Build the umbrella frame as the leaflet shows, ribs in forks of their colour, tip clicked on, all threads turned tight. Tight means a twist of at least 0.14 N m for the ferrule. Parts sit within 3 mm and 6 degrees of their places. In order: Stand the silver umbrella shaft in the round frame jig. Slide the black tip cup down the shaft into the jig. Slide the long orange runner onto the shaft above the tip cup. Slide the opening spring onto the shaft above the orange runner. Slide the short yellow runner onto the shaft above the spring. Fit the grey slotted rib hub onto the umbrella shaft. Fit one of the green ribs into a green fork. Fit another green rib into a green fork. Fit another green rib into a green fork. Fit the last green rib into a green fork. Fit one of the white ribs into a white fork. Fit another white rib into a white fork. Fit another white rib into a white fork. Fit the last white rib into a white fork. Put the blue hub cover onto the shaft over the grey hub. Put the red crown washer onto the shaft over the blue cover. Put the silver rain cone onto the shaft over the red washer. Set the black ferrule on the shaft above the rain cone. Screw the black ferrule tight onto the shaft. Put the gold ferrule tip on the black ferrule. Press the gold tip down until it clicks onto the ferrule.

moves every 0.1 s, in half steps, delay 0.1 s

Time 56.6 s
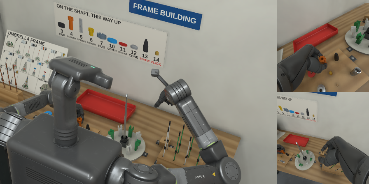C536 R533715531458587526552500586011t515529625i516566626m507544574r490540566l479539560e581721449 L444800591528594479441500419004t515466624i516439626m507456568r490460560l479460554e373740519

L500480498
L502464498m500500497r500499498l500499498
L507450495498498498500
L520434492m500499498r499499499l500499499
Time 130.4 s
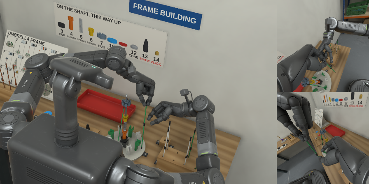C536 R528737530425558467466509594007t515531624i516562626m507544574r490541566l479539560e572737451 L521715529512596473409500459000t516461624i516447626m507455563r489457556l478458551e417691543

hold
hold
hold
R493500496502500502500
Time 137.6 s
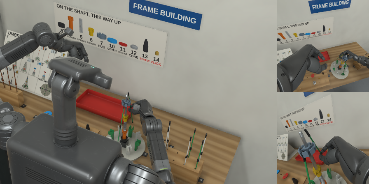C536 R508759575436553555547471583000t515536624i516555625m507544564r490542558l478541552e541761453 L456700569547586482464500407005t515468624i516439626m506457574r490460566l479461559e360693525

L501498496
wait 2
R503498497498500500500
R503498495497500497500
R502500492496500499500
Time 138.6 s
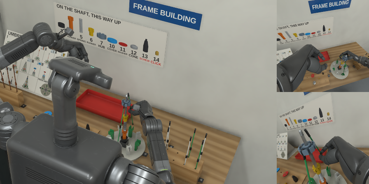C536 R508760574436555554547472584000t515536624i516555625m507544564r490542558l478541552e541762452 L456700569547586482464500407005t515468624i516439626m506457574r490460566l479461559e360693525

R498508491
R499508496
R500510498
R502508498
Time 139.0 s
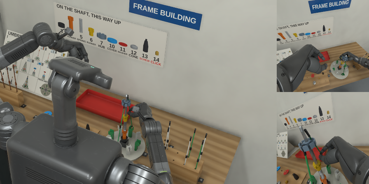C536 R507761572436555554548474584000t515536624i516555625m507544564r490542558l478541552e541763451 L456700569547586482464500407005t515468624i516439626m506457574r490460566l479461559e360693525

R502510498
R502508500
R502508500
R502508498t502508498i501493498r500501499
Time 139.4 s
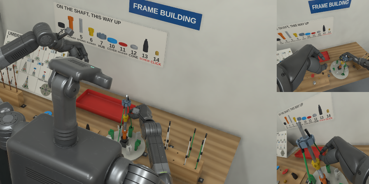C536 R507764573436555554548474584000t515536624i516555625m507544564r490542558l478541552e541763451 L456700569547586482464500407005t515468624i516439626m506457574r490460566l479461559e360693525

R502510498
R500510498
R500508500
R500508500
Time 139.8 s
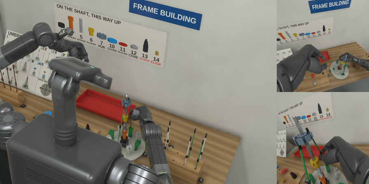C536 R507767573436555554547474584000t515537624i516556626m507544564r490543557l478541552e541763451 L456700569547586482464500407005t515468624i516439626m506457574r490460566l479461559e360693525

R502506498
R502504498
hold
R500502498
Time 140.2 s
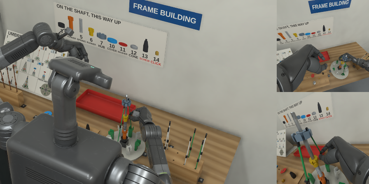C536 R508768573436555554548473584000t516537624i516556626m507544564r490543557l478541552e541763451 L456700569547586482464500407005t515468624i516439626m506457574r490460566l479461559e360693525

hold
hold
R500498498
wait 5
R499498496
R499498494502498498500t500506498i502491497
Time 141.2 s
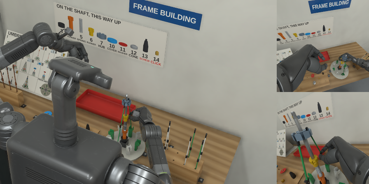C536 R508768574436555554547474584000t516538624i516556626m507544564r490543557l478541552e541763451 L456700569547586482464500407005t515468624i516439626m506457574r490460566l479461559e360693525

R499498494505496497500
R501498496505496497500
R501498496505498497500
R501502496502498498500
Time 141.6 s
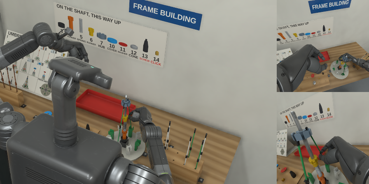C536 R507768573436555554545471584000t516537624i517556626m507544564r490543557l478541552e542763450 L456700569547586482464500407005t515468624i516439626m506457574r490460566l479461559e360693525

R500504498
hold
R500504498
R500504498
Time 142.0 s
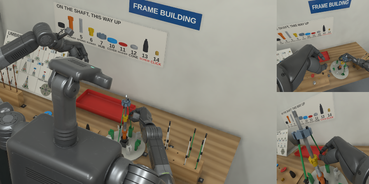C536 R507768573436554554544470584000t516538624i517556626m507544564r490543557l478541552e543762450 L456700569547586482464500407005t515468624i516439626m506457574r490460566l479461559e360693525

hold
R500498498500500500500
R501498496
hold
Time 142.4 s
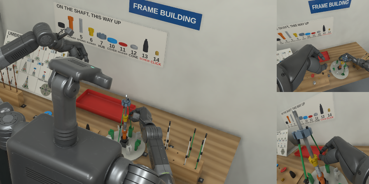C536 R507768573436554554544469584000t516538624i517556626m507544564r490543557l478541552e543762451 L456700569547586482464500407005t515468624i516439626m506457574r490460566l479461559e360693525

hold
hold
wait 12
R499500496502500498500
R499498494504500499500
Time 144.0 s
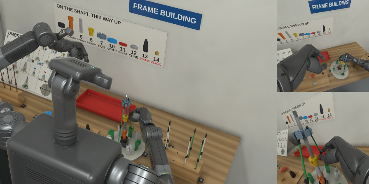C536 R507768573436554554545469584000t516538624i517556626m507544564r490543557l478541552e543762450 L456700569547586482464500407005t515468624i516439626m506457574r490460566l479461559e360693525

R499498494507498497500t499505499i501490497
R499500494
R501502496
R500504498
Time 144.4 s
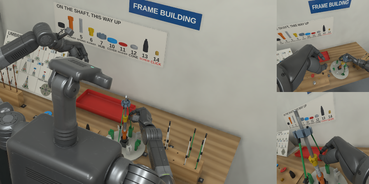C536 R507768572436553555543466583000t516538624i517557626m507544564r490543557l478541552e543763449 L456700569547586482464500407005t515468624i516439626m506457574r490460566l479461559e360693525

R500504498
R500504498500500500500
hold
hold
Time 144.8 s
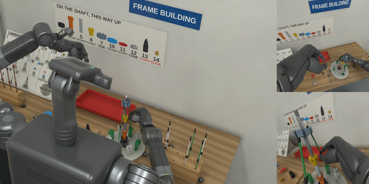C536 R507768573436553556544465583000t516538624i517557626m507544564r490543557l478541552e543763449 L456700569547586482464500407005t515468624i516439626m506457574r490460566l479461559e360693525

hold
R499504496502500498500
hold
R499502494504502499500
R499502494507502497500
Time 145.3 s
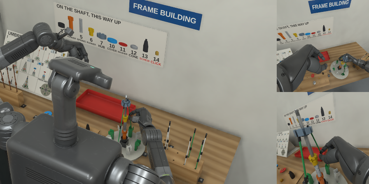C536 R507768573436552557544464582000t516538624i517557626m507544564r490543557l478541552e543763449 L456700569547586482464500407005t515468624i516439626m506457574r490460566l479461559e360693525

R499504496
R498508498500500500500
R500510498
hold
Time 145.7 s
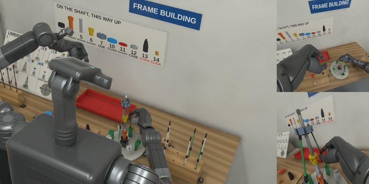C536 R507769572437551559544461581000t516539624i517557627m507544564r490543557l478541552e542764448 L456700569547586482464500407005t515468624i516439626m506457574r490460566l479461559e360693525

Rt498503499i501488496
hold
hold
R499502496
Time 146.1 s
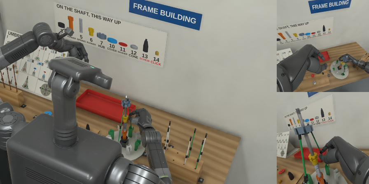C536 R507769573437551559544461581000t516538624i516557626m507544564r490543557l478541552e542764448 L456700569547586482464500407005t515468624i516439626m506457574r490460566l479461559e360693525

R499496494
R498488491
R498480491
R497470493t500506498
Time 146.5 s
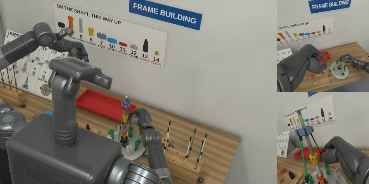C536 R507768572437552558544462581000t514537624i516555626m507544564r490543557l478541552e542764448 L456700569547586482464500407005t515468624i516439626m506457574r490460566l479461559e360693525

R498468491
R499472494
R500476498502500500500
R503484507506502499500
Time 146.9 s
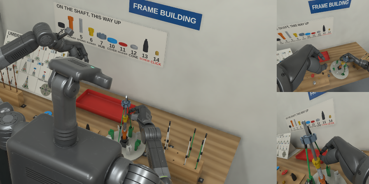C536 R506762571437552558544462581000t514536624i516555626m507544564r490543557l478541552e541765448 L456700569547586482464500407005t515468624i516439626m506457574r490460566l479461559e360693525

R508492512509504498500
R508496512509504498500
R507496508507502497500
R503498503504502499500
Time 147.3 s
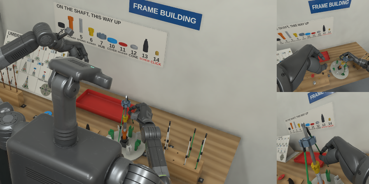C536 R508761573439549562545457578000t514536624i516554626m507544564r490543557l478541552e540764449 L456700569547586482464500407005t515468624i516439626m506457574r490460566l479461559e360693525

hold
hold
hold
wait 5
R502496498498500500500t501508498i501492497
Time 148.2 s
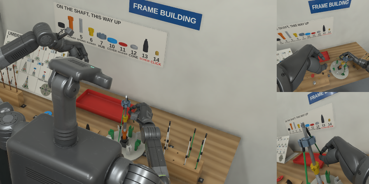C536 R508761574440549563546456577000t514536624i516554626m507544564r490543557l478541552e539765449 L456700569547586482464500407005t515468624i516439626m506457574r490460566l479461559e360693525

R502492500494498501500
R502488500491496502500
R502488500489496504500
R500492498489496504500
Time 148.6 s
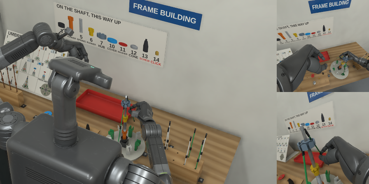C536 R508760574438551560545460580000t514536624i516554626m507544564r490543557l478541552e541763450 L456700569547586482464500407005t515468624i516439626m506457574r490460566l479461559e360693525

R499496494493498503500
R498502489496500501500
R497504487498500502500
R496504489
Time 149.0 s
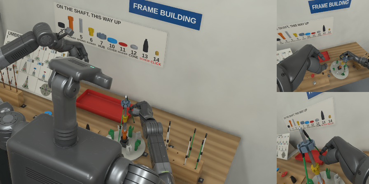C536 R508760573437553556544465583000t514536625i516554626m507544564r490543557l478541552e542762451 L456700569547586482464500407005t515468624i516439626m506457574r490460566l479461559e360693525

R498506491498500502500
R499508494
R501508496
R502508498
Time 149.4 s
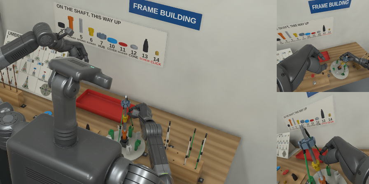C536 R507762572436553555545467583000t514536625i516554626m507544564r490543557l478541552e542763450 L456700569547586482464500407005t515468624i516439626m506457574r490460566l479461559e360693525

R502510498
R500510498
R500510498t502508498
R502508500
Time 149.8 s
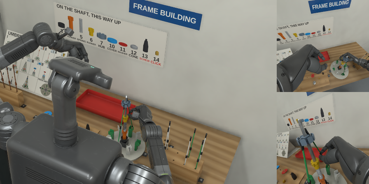C536 R507764572436554555545467583000t514536625i516554626m507544564r490543557l478541552e542763449 L456700569547586482464500407005t515468624i516439626m506457574r490460566l479461559e360693525

R502510500
R502510500
R502508498
R502508498
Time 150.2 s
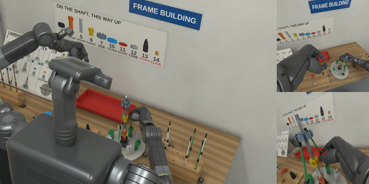C536 R507767573436553555544467583000t515536625i516554626m507544564r490543557l478541552e542763449 L456700569547586482464500407005t515468624i516439626m506457574r490460566l479461559e360693525

R502508498
R500508498
R500504498
hold
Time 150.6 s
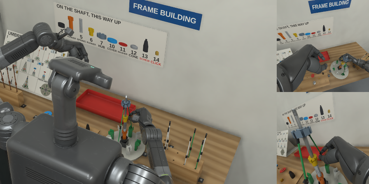C536 R507769573436553555545467583000t515536625i516554626m507544564r490543557l478541552e542763449 L456700569547586482464500407005t515468624i516439626m506457574r490460566l479461559e360693525

hold
hold
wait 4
Ri501493498
Rt500504499i500497499
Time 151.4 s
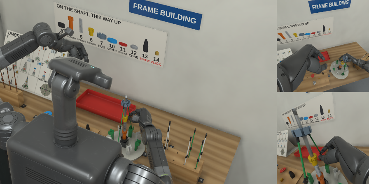C536 R507769573436553555545467583000t515536625i516554626m507544564r490543557l478541552e542763449 L456700569547586482464500407005t515468624i516439626m506457574r490460566l479461559e360693525

Rt500499500i500499500
Ri500501500
Rt500498500
Rt500498500i500502500
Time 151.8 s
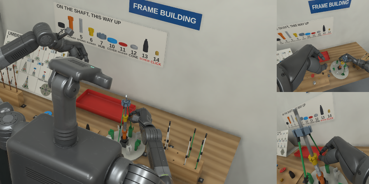C536 R507769573436553555545467583001t515534625i516556626m507544564r490543557l478541552e542763449 L456700569547586482464500407005t515468624i516439626m506457574r490460566l479461559e360693525

Rt500497500i499503500
Rt500497500i499505500m500499504r500498503l500500502
Rt500499500r500498504l500499503
Rm500498505r500499503
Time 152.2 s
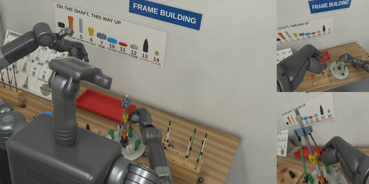C536 R507769573436553555545467583005t515532625i516559626m507544565r490542558l478541552e542763449 L456700569547586482464500407005t515468624i516439626m506457574r490460566l479461559e360693525

Rm499500506r500498503l501498503
Rr500498503l501498503
Ri500500499m500501504r500499503
Rl500500502
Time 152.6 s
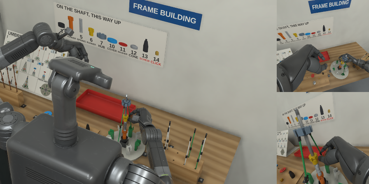C536 R507769573436553555545467583006t515532625i515561626m506543572r490539563l479538557e542763449 L456700569547586482464500407005t515468624i516439626m506457574r490460566l479461559e360693525

Rr500500502
R503496497r500501502l500500501
R508492493l501500501
R516484483498500500500
R522476472496500499500l500501501
